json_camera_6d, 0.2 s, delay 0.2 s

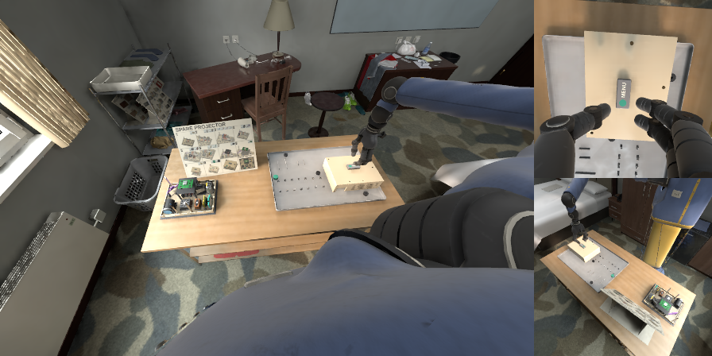R 474 -108 944, 0 60 80, 10 80 -60, 39, tips 0 -31 177, 15 30 178, -15 30 178. Base. Head -26 53. Camera 1649, -1 -60 -80
{"arm": {"position": [0.474, -0.108, 0.944], "rotation": [0.995, -0.085, 0.060, 0.104, 0.796, -0.596], "gripper": 0.039, "thumb": [0.000, -0.031, 0.177], "index": [0.015, 0.030, 0.178], "middle": [-0.015, 0.030, 0.178]}, "base": [0.000, 0.000, 0.000], "head": [-0.446, 0.920]}

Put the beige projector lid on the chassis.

{"arm": {"position": [0.488, -0.110, 0.945], "rotation": [0.995, -0.090, 0.053, 0.103, 0.797, -0.595], "gripper": 0.039, "thumb": [0.000, -0.031, 0.177], "index": [0.015, 0.030, 0.178], "middle": [-0.015, 0.030, 0.178]}, "base": [0.000, 0.000, 0.000], "head": [-0.445, 0.920]}
